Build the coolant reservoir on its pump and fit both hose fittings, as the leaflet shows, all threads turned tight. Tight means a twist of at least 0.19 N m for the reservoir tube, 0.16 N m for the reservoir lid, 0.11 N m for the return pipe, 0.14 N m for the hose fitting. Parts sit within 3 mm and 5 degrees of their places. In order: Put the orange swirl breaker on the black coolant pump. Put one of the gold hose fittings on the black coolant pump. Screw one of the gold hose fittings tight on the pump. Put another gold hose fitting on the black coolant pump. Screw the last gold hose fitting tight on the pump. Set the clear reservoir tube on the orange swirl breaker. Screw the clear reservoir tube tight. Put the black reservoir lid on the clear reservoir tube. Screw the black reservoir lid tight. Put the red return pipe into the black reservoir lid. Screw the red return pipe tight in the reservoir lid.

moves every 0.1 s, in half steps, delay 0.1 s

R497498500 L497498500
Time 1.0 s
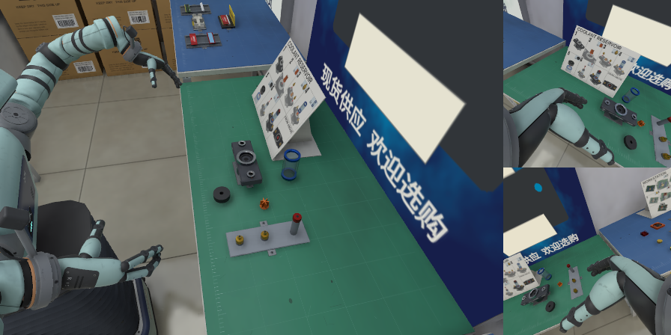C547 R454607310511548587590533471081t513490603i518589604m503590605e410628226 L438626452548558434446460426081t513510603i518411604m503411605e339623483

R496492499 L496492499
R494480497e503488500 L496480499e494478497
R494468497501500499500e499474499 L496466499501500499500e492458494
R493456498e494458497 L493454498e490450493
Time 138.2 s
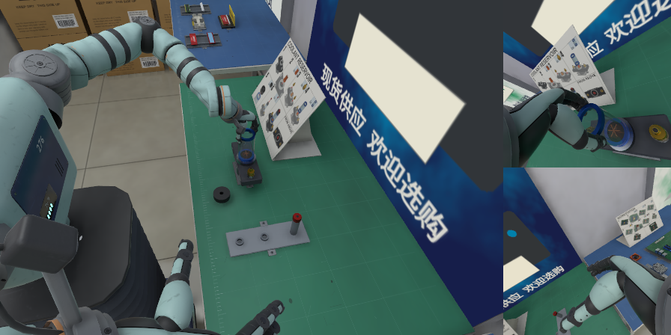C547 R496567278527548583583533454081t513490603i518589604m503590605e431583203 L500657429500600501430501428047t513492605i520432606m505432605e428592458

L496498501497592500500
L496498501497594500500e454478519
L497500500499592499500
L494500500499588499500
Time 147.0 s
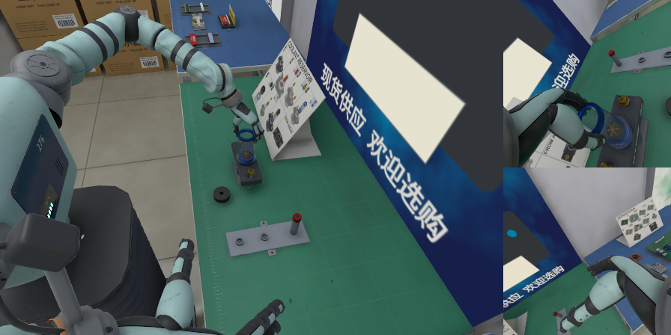C547 R496567278527548583583533454081t513490603i518589604m503590605e431583203 L500657429500600501410500543047t513490605i520430605m505431605e415588464

L497498503497596500500
L497498503497598500500
L496498501497594500500t499489499i500508500m501506499
L496496501500578500500t500497500i500502500m500502500
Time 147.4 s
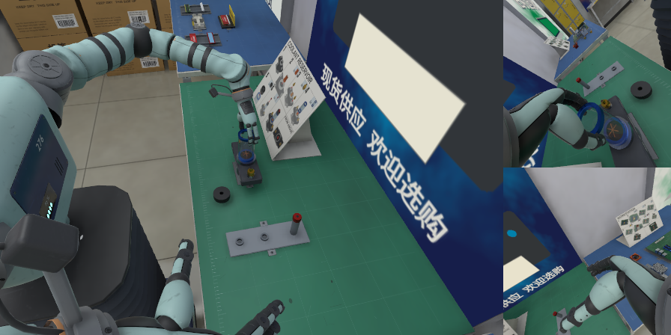C547 R496567278527548583583533454081t513490603i518589604m503590605e431583203 L500657429501600500459500591047t513490605i520430605m505431605e422598461

L497496503500554500500t501501500i500499500m499500500
L497496503500506500500t501502500i500499500m500499500
L496498501501458499500t501502500i500499500m500499500e469486522
L496498501503422500500t500503500i500498500m500498500
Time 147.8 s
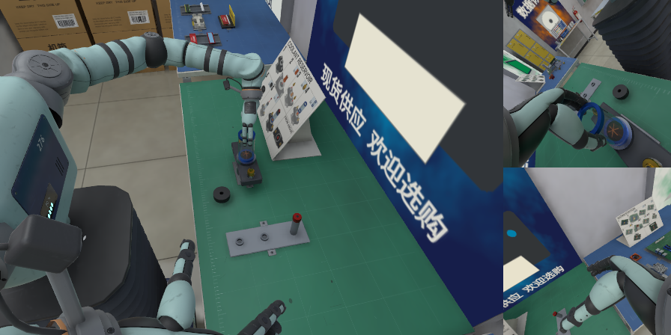C547 R497567278527548583583533454081t513490603i518589604m503590605e431583203 L500657429500600499494501600051t513491605i520428605m504429606e430601456

L497498503500400500500t500506500i500495500m500495500
L497498503500392500500i500494500
L497498500500392497500i500496500m501496500
L499496496499402496500i500499500m501499500
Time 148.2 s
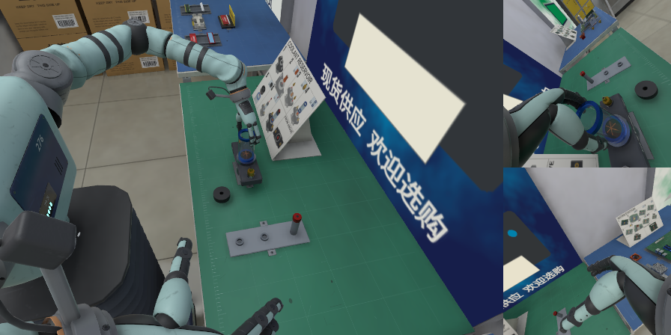C547 R496567279527548583583533454081t513490603i518589604m503590605e431583203 L500658429499600501440499580058t513495605i520424605m505425606e417594463

L497494494497412497500i500502500
L497496494499412499500m500501500e500508500
L499496496500402497500
L500496500500392497500
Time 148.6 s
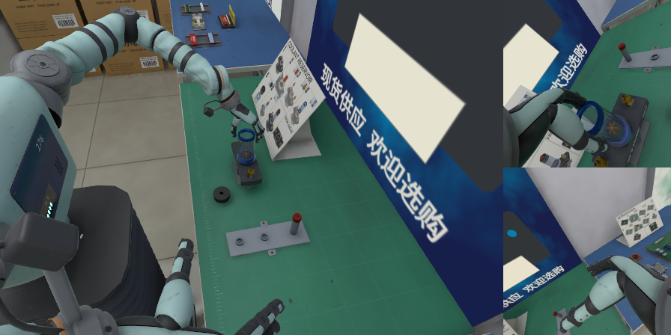C547 R496567278527548583583533454081t513490603i518589604m503590605e431583203 L499658429499600501401499512062t512498605i520423605m506423606e415589464

L500494500503390497500
L501494499503402497500t500495500i500505500m500505500
L500496497501420499500t500491500i500509500
L497496497503446500500t500496500i500504500m500505500
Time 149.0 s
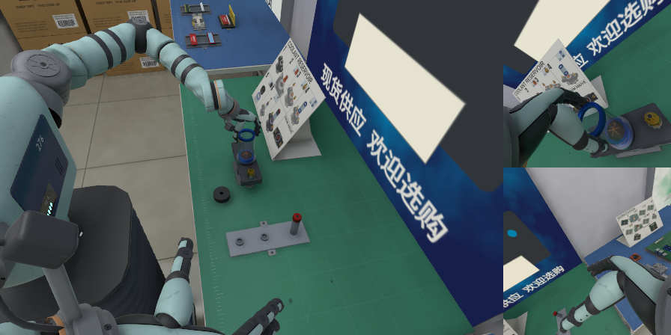C547 R496567279527548583583533454081t513490603i518589604m503590605e431583203 L500657429500600500422500438060t513497605i520424606m505424606e424594460

L497496497503476500500t501501500i500504500m500505500
Lt502499500i500501500m500501500
Lt502493500i500503500m500502499
Lt501486499i499505499m500504498
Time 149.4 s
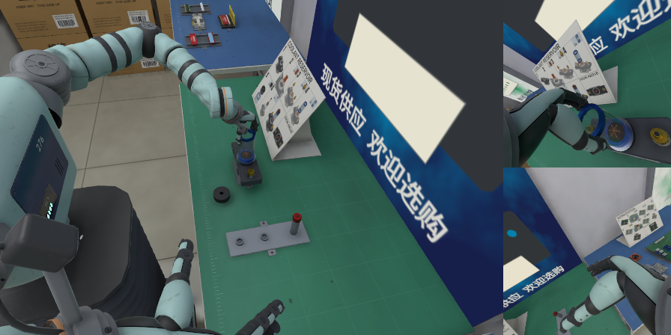C547 R496567278527548583583533454081t513490603i518589604m503590605e431583203 L500657429500600501439501420052t512495605i520431606m505430606e429595457

Lt501483498i499507499m500506498
L499498501500504500500m500505499
L499498501500526500500i500508500m500506500
L499498501500554500500t502488500i500506500m500505500
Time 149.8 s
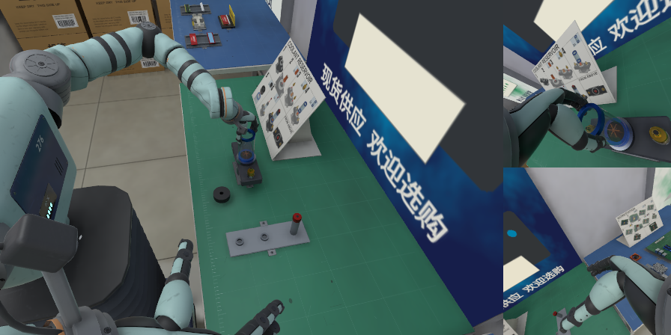C547 R496567278527548583583533454081t513490603i518589604m503590605e431583203 L500657429500600501436501423048t512492604i520432605m505432604e429595457

L499498501499576501500t501492500i500505500m500503500
L499498501497590500500t501494500i500504500m500502500
L497498500497596500500t500495500i500503500m500501500e446478525
L496500499497598500500
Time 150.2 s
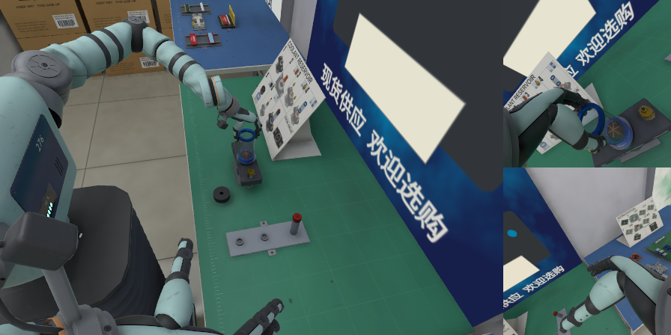C547 R496567279527548583583533454081t513490603i518589604m503590605e431583203 L500657429500600501404500472048t513492605i520431606m505432605e419594462

L496500499497594500500i500504500
L496498501499590499500t500493499i500506499m500504499
L497498503499588499500t500491499i499508499m500506499
L499498501499588499500
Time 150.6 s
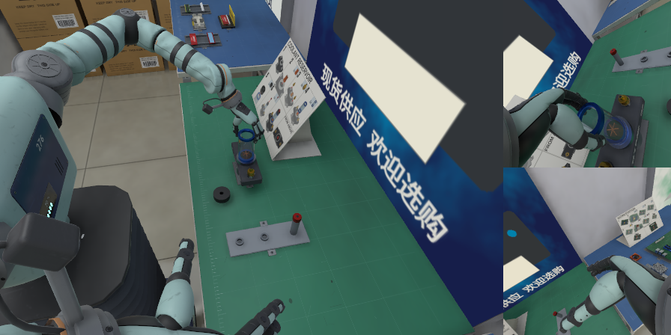C547 R496567278527548583583533454081t513490603i518589604m503590605e431583203 L500657429500600501408500540048t513491604i520430605m505431605e414589465

L497498500497590500500t499493500i499506500m500504500
L496498501497594500500t499495500i500505500m500503500
L496498501497598500500t499497500
L496498501500596500500t500498500i500505500m500503500
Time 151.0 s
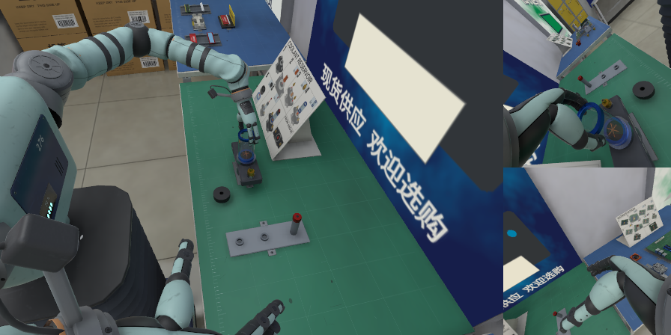C547 R496567278527548583583533454081t513490603i518589604m503590605e431583203 L500657429501600500455501590048t512490604i520429605m505430605e420597462

L499496501500584500500t500499500i500502500m500502500
L497496503500568500500t501500500i499500500m500501500
L496496501501530501500t500501500i500499500m500499500
L496498501501482501500t500502500i500499500m500499500e491490508
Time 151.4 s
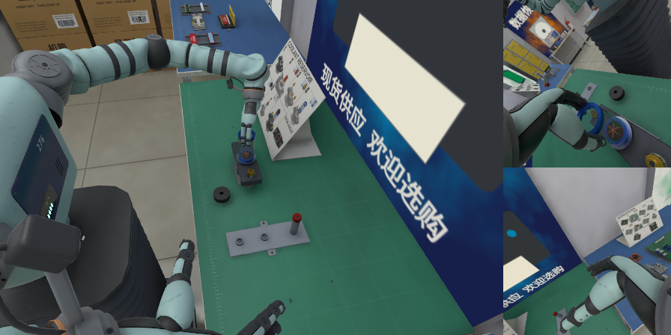C547 R496567278527548583583533454081t513490603i518589604m503590605e431583203 L500657429501600498511502599050t512491604i519428605m505429606e433602454

L494498503501440501500t500503500i500498500m500498500
L494498503503414500500t500503500i500497500m500497500
L496498501501402499500t501505500i500495500m500495500
L499496501499400499500
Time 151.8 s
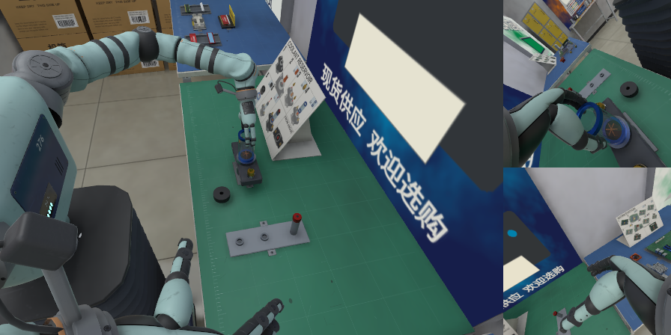C547 R496567279527548583583533454081t513490603i518589604m503590605e431583203 L500657429500600501464499593056t512494605i520425605m505426606e425599459

L500496500499402499500i500499500m501498500
L499498499500408497500
L496496496500412497500m500501500
L494494494497416497500
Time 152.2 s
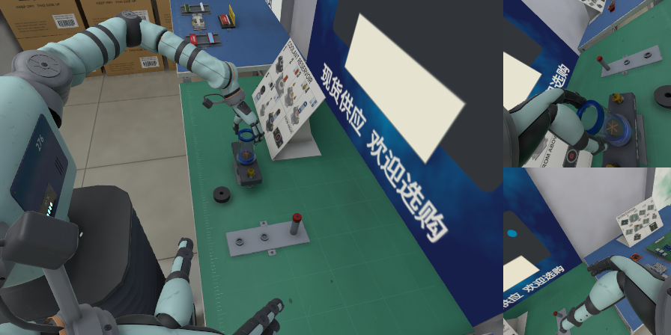C547 R496567279527548583583533454081t513490603i518589604m503590605e431583203 L500658430499600502411498546062t513497605i520423605m506423606e415591464

L496496496497416497500
L500496497500410497500
L501496499501406499500t500498500i500502500m500502500e538512485
L500496500501414499500t500492500i500507500m500508500
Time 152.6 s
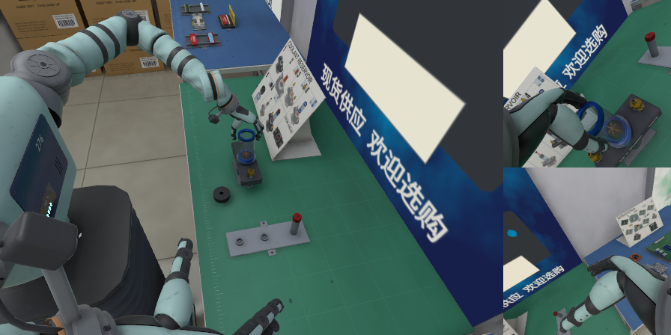C547 R496567279527548583583533454081t513490603i518589604m503590605e431583203 L500658429499600500402499481061t513498605i520424605m505424606e416590464

L499496499503430497500t500488500i500512500m500512500
L497496497501460499500t500497500i500501500m500501499
L499496499500486500500t501492500i500501500m500500499
L499496499t503484499i499504500m500503499
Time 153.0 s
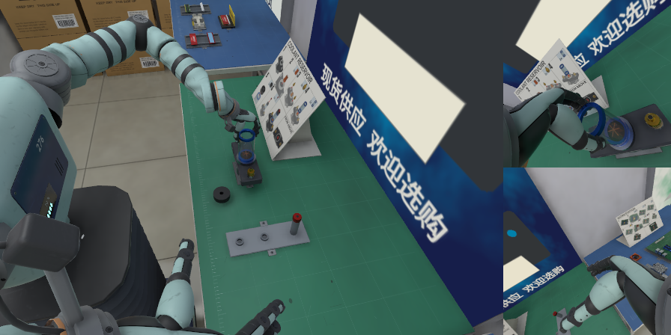C547 R496567278527548583583533454081t513490603i518589604m503590605e431583203 L500657429500600501418501443050t511493604i520430606m505431605e423592461

Lt503478497i499508499m500508498
L500496500500502500500m500507499
L500498500500518500500t503477496i500512499m500510498
L500498500500538500500t503477496
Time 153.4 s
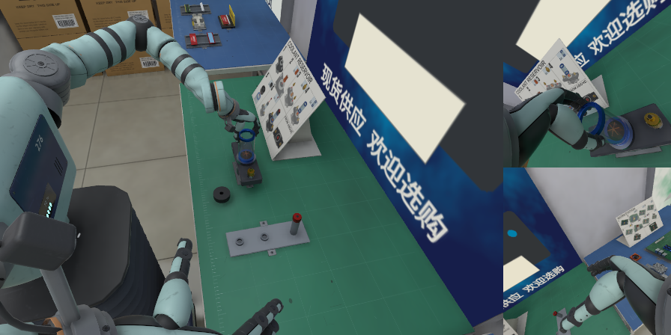C547 R496567279527548583583533454081t513490603i518589604m503590605e431583203 L500657429500600501417500444047t511491605i519431605m505432605e424592460

L500496500500560500500
L499498499497578500500
L497498497497578500500
L497496497499572499500
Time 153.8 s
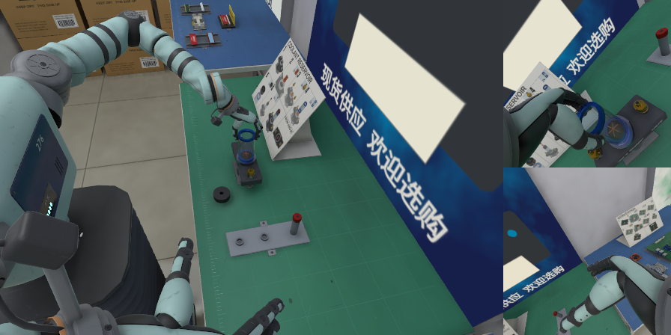C547 R496567279527548583583533454081t513490603i518589604m503590605e431583203 L500657429500600501401500488046t512490605i520431606m505433605e417590463

L497498497499562499500
L497498497499554499500
L496496499499552501500
L496496499499550501500
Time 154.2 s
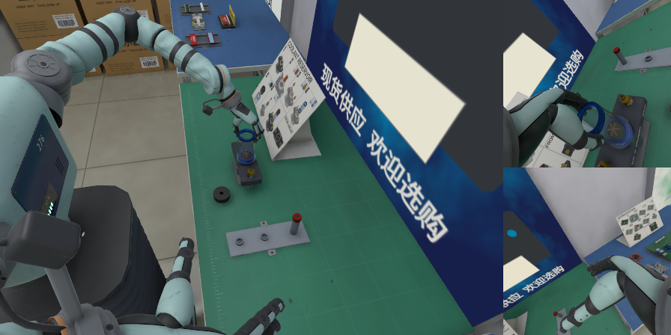C547 R496567279527548583583533454081t513490603i518589604m503590605e431583203 L500657429501600501406500534046t511490604i520430606m505432605e414588464

L496498499500550500500
L496496499500552500500
L494496497500552500500t499478496i499513498
L494496494500552500500
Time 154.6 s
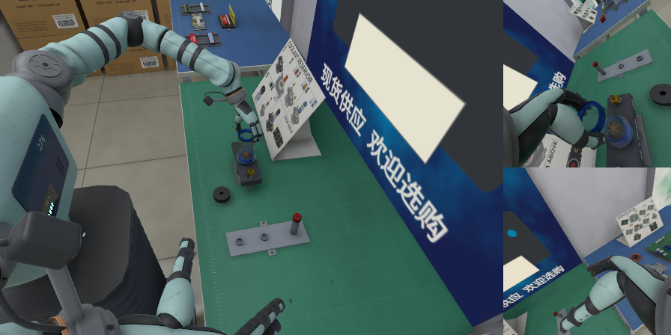C547 R496567279527548583583533454081t513490603i518589604m503590605e431583203 L500657429501600500425500566046t515489605i520429606m504432605e416591464

L493496496500552500500t496479496i500514498
L493496496499554501500
L496496499500500500500
Lt493479496
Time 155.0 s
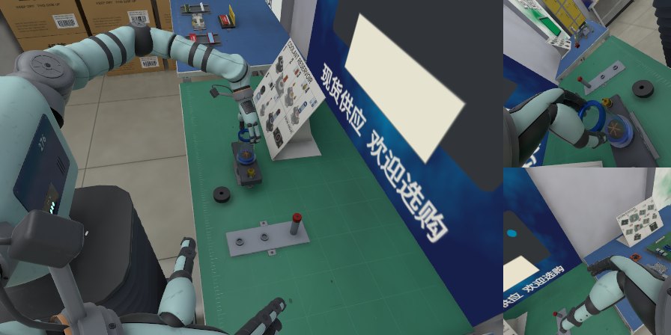C547 R497567279527548583583533454081t513490603i518589604m503590605e431583203 L501658429501600499449501586045t516489605i518429605m503434605e420596462

hold
hold
hold
hold
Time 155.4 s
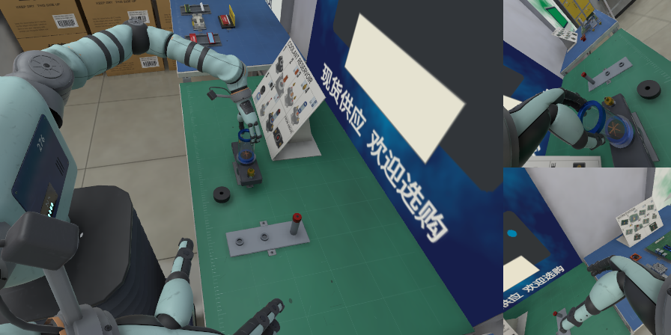C547 R496567279527548583583533454081t513490603i518589604m503590605e431583203 L501658429502600500441501581045t512489605i519429605m504433605e419595462

L497496500500500500500
hold
L496496499t495479496m501509498
hold
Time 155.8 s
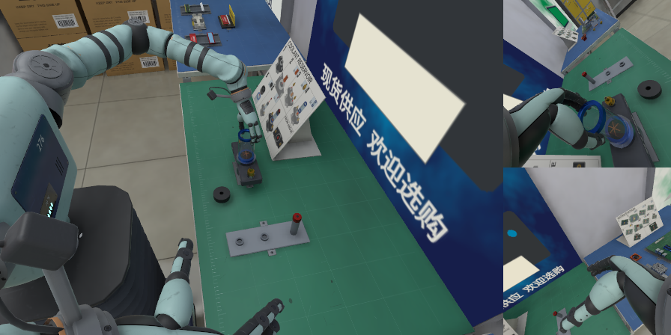C547 R496567279527548583583533454081t513490603i518589604m503590605e431583203 L501657429502600500440501580045t512489605i519429605m504433605e419595462

hold
L497498500500500500500
hold
L497496500
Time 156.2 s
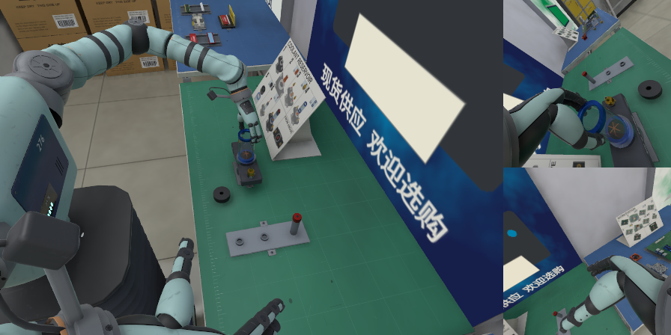C547 R496567279527548583583533454081t513490603i518589604m503590605e431583203 L501658429501600500440501580045t512489605i520429605m505433605e419595462

hold
Lt496486498i500509500m501506499
L496496499500500500500t499497500i500502500m500501500
L493494498500496500500t500501500i500499500m500499500
L493494498500492500500t500501500i500498500m500499500
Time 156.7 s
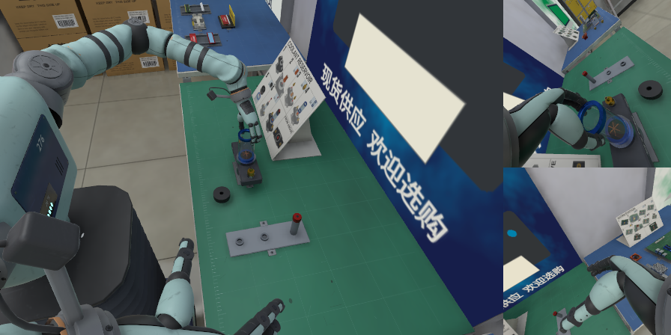C547 R496567279527548583583533454081t513490603i518589604m503590605e431583203 L501657429501600500439501579047t512490605i520429605m505432605e419595462

L494494497500492500500t500502500i500498500m500498500
L496494499500490500500t500502500i500498500m500498500
L497490500500490500500t501507500i500494500m500493500
L497476500500492500500t501510500i500491500m501488500
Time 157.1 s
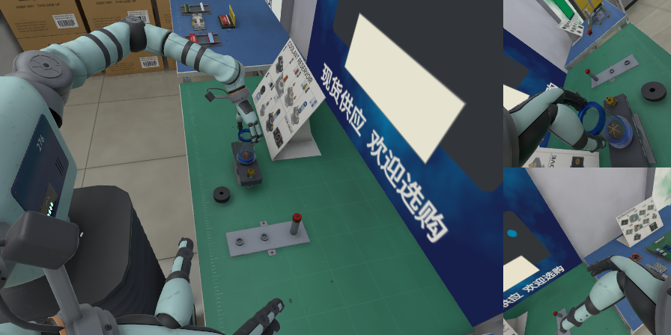C547 R496567279527548583583533454081t513490603i518589604m503590605e431583203 L500657429501600500433501574052t511492605i520426605m505429605e417594463

L496466496501492496500t501504500i500497500m501495500
L486464483504492487500t501506500i500495500m501494500
L474468467506490477500i500498500
L462484456506488472500i500498500m500497500
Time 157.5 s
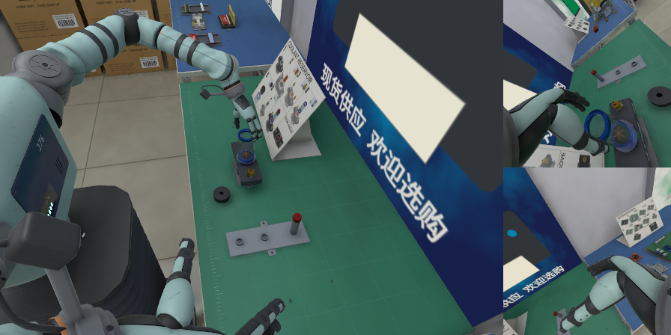C547 R496567279527548583583533454081t513490603i518589604m503590605e431583203 L499650427508600503428503570068t512500605i520419605m506420605e414589465

L457502447503488469500
L454518441502492467500
L457528439500492472500
L460538441496490482500
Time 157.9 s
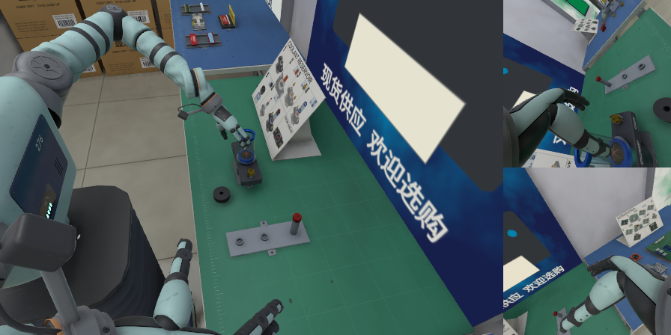C547 R496567278527548583583533454081t513490603i518589604m503590605e431583203 L490652415530595507426519564072t513503605i520418605m506418605e405588467

L464546446492488494500
L471552456489486511500
L479554467491488525500
L485558476494490531500
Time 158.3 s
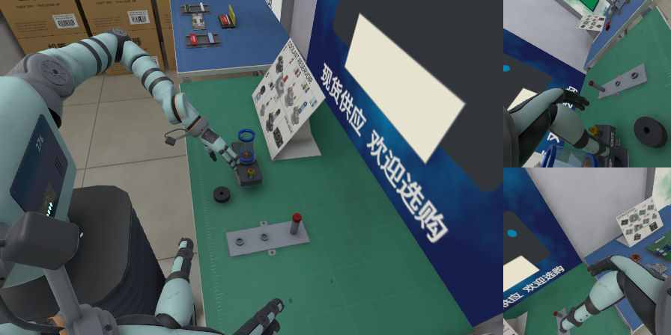C547 R496567279527548583583533454081t513490603i518589604m503590605e431583203 L483663404528596504419521555072t513503605i520418605m506418605e402604466

L489560483494488531500
L494556489495490527500
L496548493497492523500
L499536499498492513500
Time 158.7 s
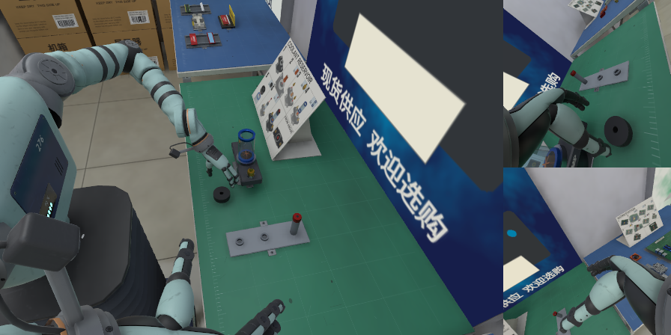C547 R496567279527548583583533454081t513490603i518589604m503590605e431583203 L481677400506600501412505548072t513503605i520418605m505418605e409611463

L499526501500494506500
L497514500
L497504500
L499500501500500500500
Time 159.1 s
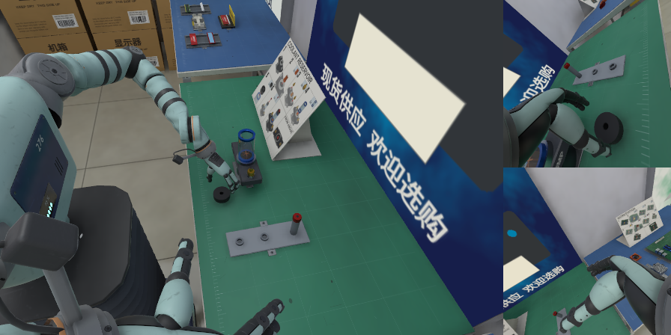C547 R496567279527548583583533454081t513490603i518589604m503590605e431583203 L481682400501600501411501545072t513503605i520418605m505418605e411614461

hold
hold
L497516500
L496534499
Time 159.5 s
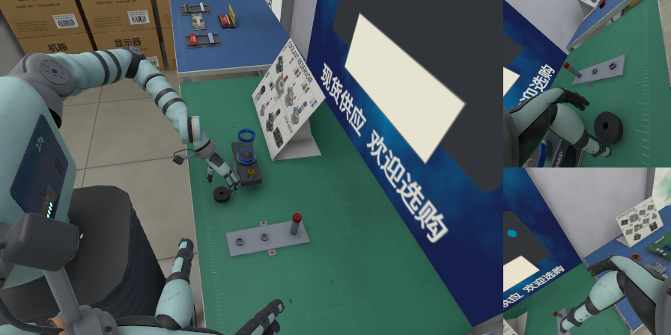C547 R496567279527548583583533454081t513490603i518589604m503590605e431583203 L481683400501600501411501545072t513503605i520418605m505418605e411614461

L497538497
L499534499
L497526500
L497516500
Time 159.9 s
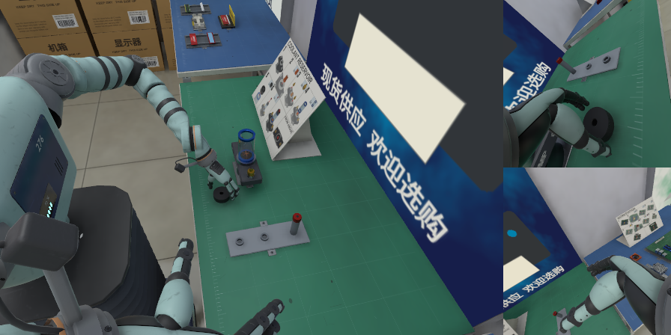C547 R496567279527548583583533454081t513490603i518589604m503590605e431583203 L481691400501600501411501545072t513503605i520418605m505418605e411620459

L497508500
L497504500
L499502501
hold
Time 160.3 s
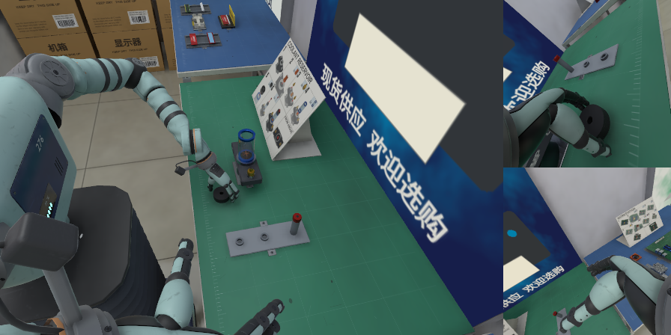C547 R496567279527548583583533454081t513490603i518589604m503590605e431583203 L481694400501600501411501545072t513503605i520418605m505418605e411622458

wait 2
Lt500495500i500505500m500506500
Lt500490500i500511500m500511500
Lt500489500i500511500m500512500
Lt500491500i500509500m500505500
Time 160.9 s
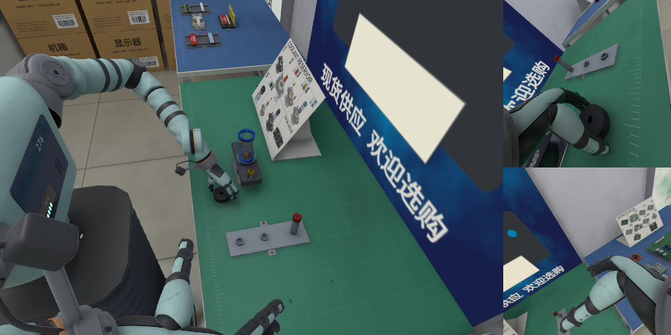C547 R496567279527548583583533454081t513490603i518589604m503590605e431583203 L481694400501600501411501545063t513499605i520423606m505423605e411622458

Lt500497500m500504500
Lt500501500i501500500m500501500
Lt500495500i500502500m500504500
Lt501487499i500505500m500506499
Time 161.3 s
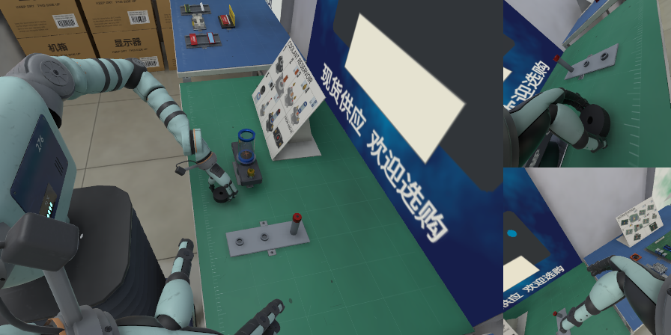C547 R496567279527548583583533454081t513490603i518589604m503590605e431583203 L481694400501600501411501545050t513493605i520430606m505430605e411622458

Lt501483498i499507499m500507498
Li499507499
Lt501483498i499510499m500509498
hold
Lt501485498
Li499509499
Lt500486498m500508499
L497488500500496500500i499507499m500507499
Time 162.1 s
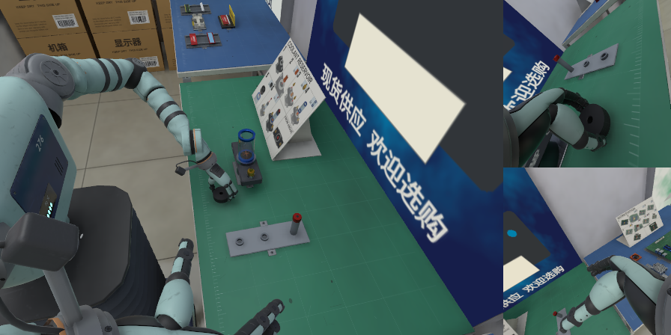C547 R496567279527548583583533454081t513490603i518589604m503590605e431583203 L481694400501600501411501545048t513491605i520431605m505431605e411622458

L497470500500488500500t500487499
L499452501500480500500t501487499i500506500m500506499
L500440503500474500500t501488499e500482508
L503428506500470500500m500505499
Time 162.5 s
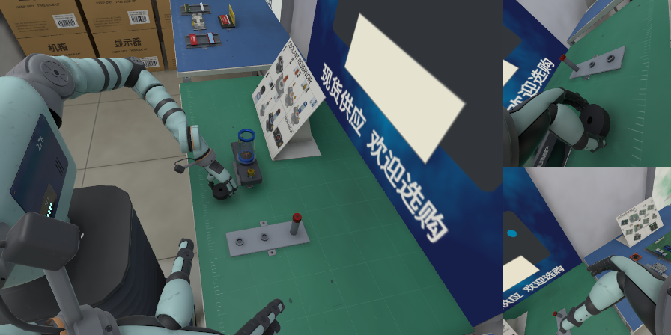C547 R496567279527548583583533454081t513490603i518589604m503590605e431583203 L481688400501600501407501537048t512492604i520431605m505432605e410621459

L507420510500466500500
L510416516500464500500t501487499
L512416519500464500500
L514418523501464501500
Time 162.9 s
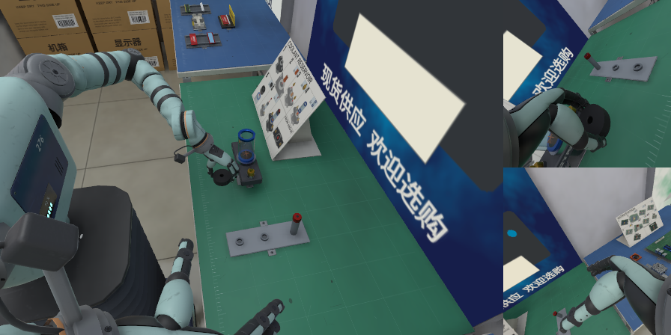C547 R496567279527548583583533454081t513490603i518589604m503590605e431583203 L482672402501600500401501512048t513492604i520431605m505431605e411615461

L517420529501464501500
L521422533501462499500
L522426537501462499500
L528430543501462501500
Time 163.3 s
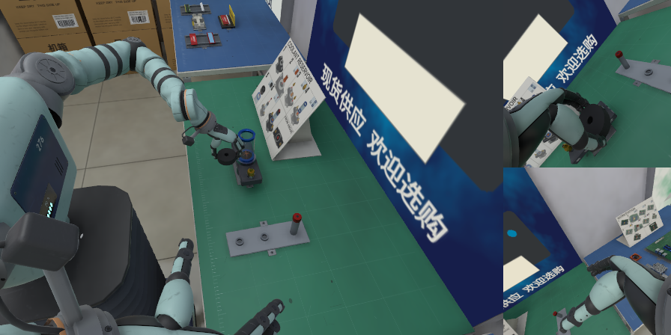C547 R496567279527548583583533454081t513490603i518589604m503590605e431583203 L486655408501600501401501484048t513492604i520431605m505431605e415607462

L532436547501464501500
L535446553500464500500
L536458560500464500500
L533480557501466499500
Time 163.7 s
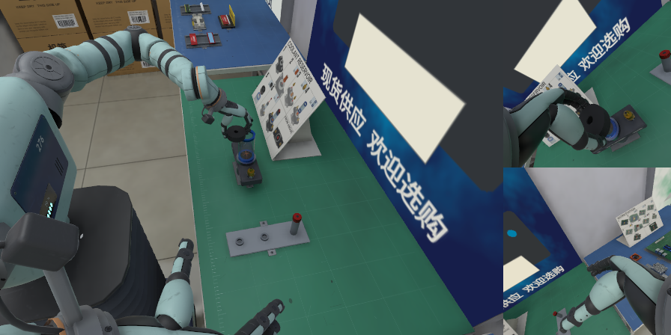C547 R496567279527548583583533454081t513490603i518589604m503590605e431583203 L493641418500600501410500457048t513492604i520431605m505431605e419599462

L528510546501470499500t502488499i499506499
L519526531501474499500
L508530514501480499500
L500524503501488499500t501487499m500506499
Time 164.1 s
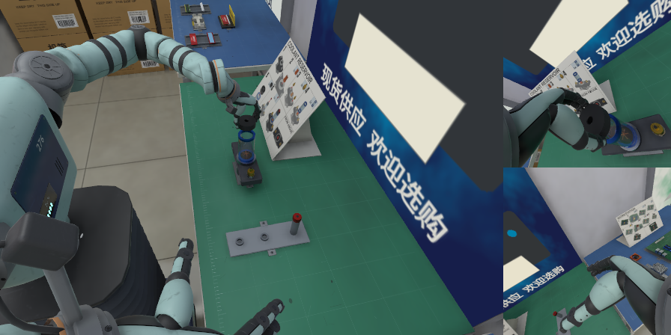C547 R496567279527548583583533454081t513490603i518589604m503590605e431583203 L500642429500600501422500437048t513492604i520431605m505432605e422599460

L497514500t501486499i499507500
L497504500500498500500
hold
hold
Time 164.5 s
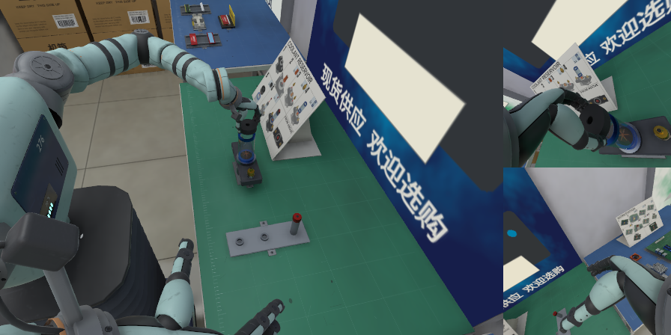C547 R496567279527548583583533454081t513490603i518589604m503590605e431583203 L500646429500600501426501433048t514492605i520431605m505432605e423601459

L497498500
L494500500
L494502500
L494506500
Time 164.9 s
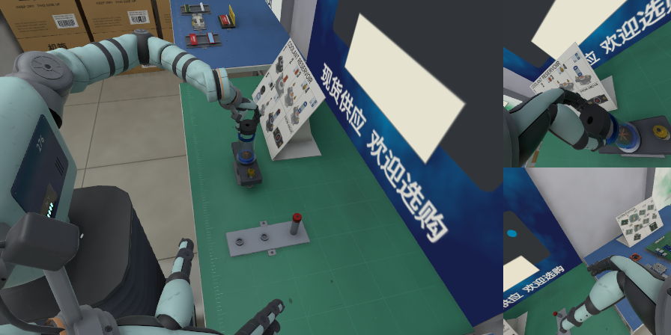C547 R496567279527548583583533454081t513490603i518589604m503590605e431583203 L500647429500600501426501433048t514492605i520431605m505432605e423601460

L496508499t500487499
L497508500
L499508501
L499508501
